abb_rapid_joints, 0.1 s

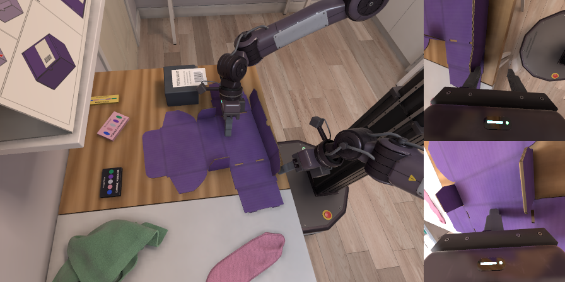R joints 8 -7 8 55 -43 -56 36, 443 -50 15, 6 50 -86, -9 -86 -50, 0. L joints 12 42 -84 98 9 -49 -5, 282 104 27, 37 -10 -92, -93 -12 -35, 60. Torso joints 931. Base. Camera 569 314 668, -9 -46 -88, -99 13 4
T_ROB_R: MoveAbsJ [8.4,-6.7,7.8,55.4,-42.6,-55.5,36.1], vmax, fine, tool0;
T_ROB_R: g_MoveTo 0.0;
T_ROB_L: MoveAbsJ [11.6,42.0,-84.4,98.4,8.9,-49.5,-4.6], vmax, fine, tool0;
T_ROB_L: g_MoveTo 60.4;
Set_torso [930.6];
Set_base [0.0,0.0,0.0];

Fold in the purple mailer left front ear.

T_ROB_R: MoveAbsJ [9.5,-6.4,6.9,52.0,-40.6,-53.7,34.6], vmax, fine, tool0;
T_ROB_R: g_MoveTo 0.5;
T_ROB_L: MoveAbsJ [12.2,41.2,-81.7,97.5,4.7,-49.6,-3.3], vmax, fine, tool0;
Set_torso [929.3];
Set_base [0.1,-0.2,0.0];
